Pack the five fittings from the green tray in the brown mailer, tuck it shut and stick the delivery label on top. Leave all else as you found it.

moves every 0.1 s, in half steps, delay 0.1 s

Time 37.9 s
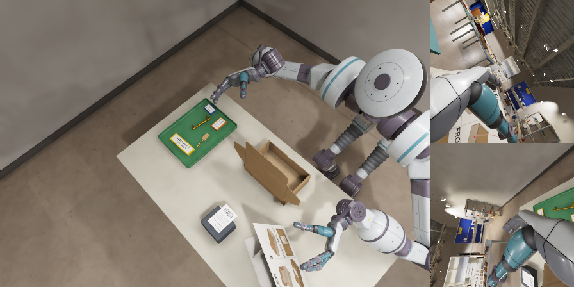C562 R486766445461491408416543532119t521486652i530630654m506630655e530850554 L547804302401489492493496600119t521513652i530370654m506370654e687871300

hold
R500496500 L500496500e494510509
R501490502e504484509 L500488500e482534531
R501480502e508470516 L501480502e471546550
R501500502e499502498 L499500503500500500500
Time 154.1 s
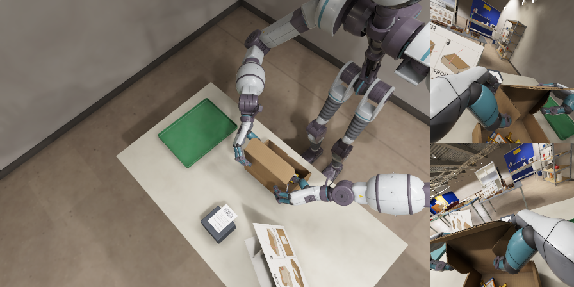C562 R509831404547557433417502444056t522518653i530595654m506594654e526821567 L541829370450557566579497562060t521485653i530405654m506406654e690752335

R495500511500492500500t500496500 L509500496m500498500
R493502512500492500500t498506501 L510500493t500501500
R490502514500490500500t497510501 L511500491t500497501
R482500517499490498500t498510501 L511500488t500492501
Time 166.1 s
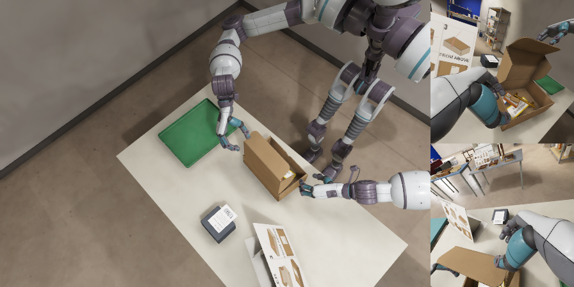C562 R496803410562569463427535442046t522525653i530591655m506592655e497785558 L571845378469566569590497543046t521475653i530409655m506409655e721776350

R526502456 L463530419507522503500
R533504452500504500500 L448542414506524501500
R532502450498504501500 L430546427507526503500
R531504453498504501500 L419550446505528504500
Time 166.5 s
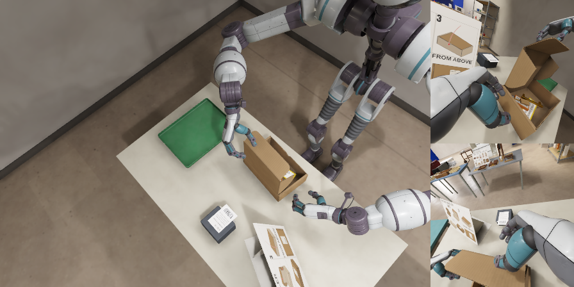C562 R503803400561569462425535444046t522525653i530591655m506592655e496788549 L562851361480561577596497526046t521475653i530409655m506409655e708792353

R523504463e498506465 L417552480504526502500
R513502477501502502500 L421546504504520502500
R506498491 L444538520501514502500
L470530527498508501500e455512508
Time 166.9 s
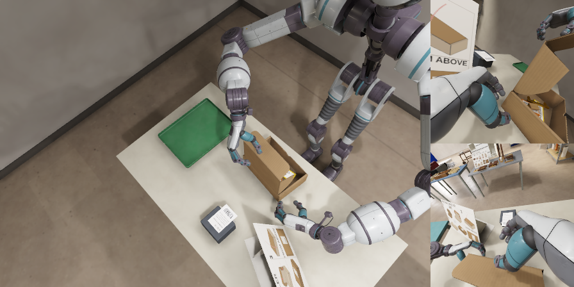C562 R507804393560570461424534445046t522525653i530591655m506592655e496790541 L546861358493556582600500509046t521475653i530409655m506409655e680805355

L490520525497504499500
R503498501 L500516522
R502502499 L504516517
L502510511
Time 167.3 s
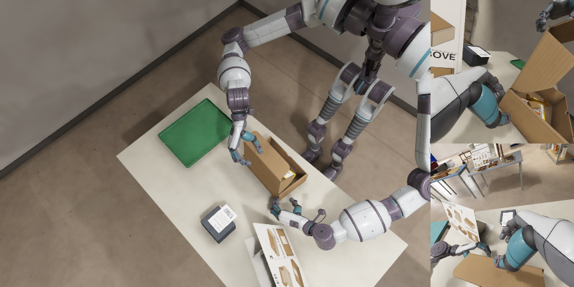C562 R507803393560570461424534445046t522525653i530591655m506592655e496789541 L544866363495557582600500506046t521475653i530409655m506409655e674807357

hold
hold
hold
hold
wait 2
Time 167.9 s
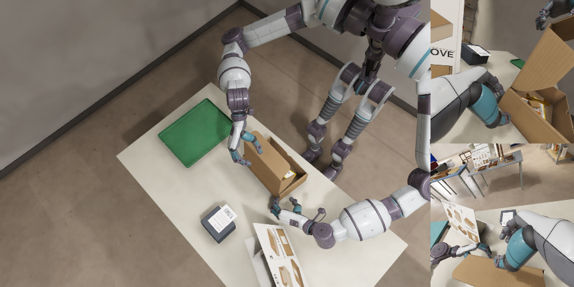C562 R507804393560570461424534445046t522525653i530591655m506592655e496790541 L544866364495557582600500506046t521475653i530409655m506409655e674808357

R504504502
R509506506498500501500
R519510511497500502500 Li500501499
R527512518495500503500
R535510525493500507500
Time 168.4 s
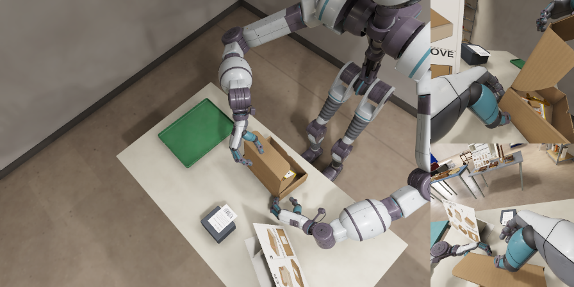C562 R509805394559570460423533445046t522525653i530591655m506592655e497791542 L544867364495557582600500506046t521475653i530409655m506409655e674808357

R540506528490500514500
R547504531484500520500 Li499501500
R550506536482498524500
R554510538478498529500
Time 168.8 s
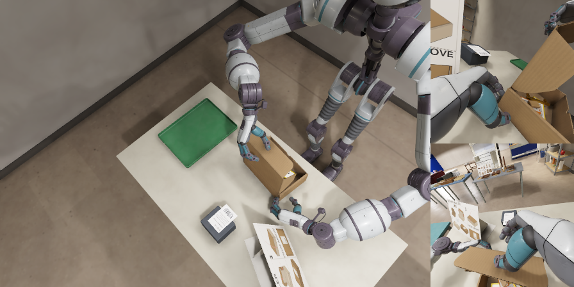C562 R517807400552573454420521443046t522525653i530591655m506592655e500793551 L544867364495557582600500506046t521475653i530409654m506409655e674808357

R554516538475500531500t499499500 Li500500501
R553524537475500531500e539534563 Li501500501
R549528535477500530500e545538561
R547534531477500530500t499498501e555546557
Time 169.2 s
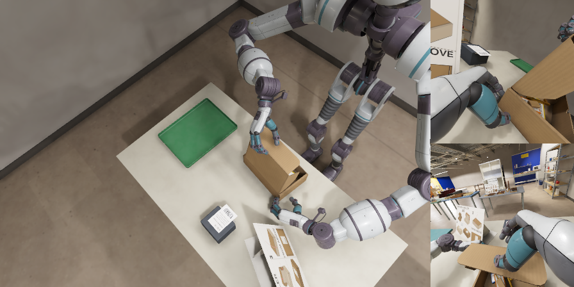C562 R527810407535574442419493442045t522526653i530591655m506592655e507799565 L544867364495557582600500506046t521475653i529409655m506409655e674808357

R542540527477500530500
R538548525477500527500t499497501
R532552522479500526500t499498500
R527560518481502525500m499500500 Li500500499
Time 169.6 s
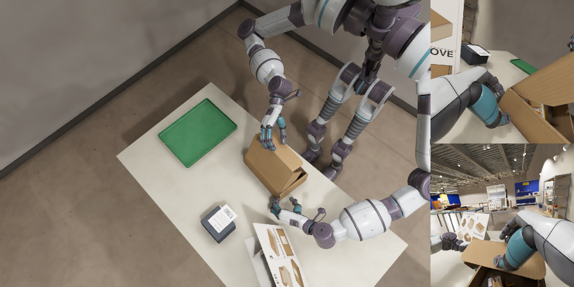C562 R536817413519570431424466445047t522524654i530591655m507591654e520809576 L544866364495557582600500506046t521475653i530409655m506409655e674808357

R524564515481502525500e597562541
R520560513479502526500t498501499e606562538
R518554509479502526500t498502499
R516552509479502526500m500498499
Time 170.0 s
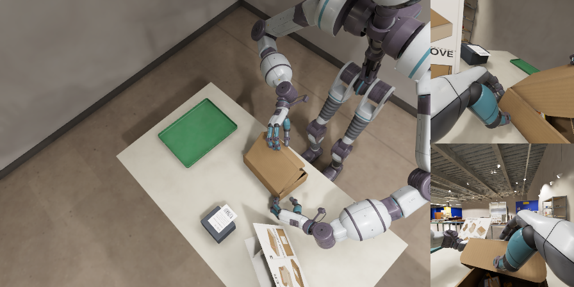C562 R541828417506561421433444452049t522523654i530591655m506592655e539821586 L544866364495557582600500506046t521475653i530408654m506409655e675808357

R512548507481500525500t498502500
R505540504486500519500t499501500i500499500m500499500
R500528500492502513500t500505500i500497500m500499500 Li500501501
R496516498t500508499i500494499m500498500
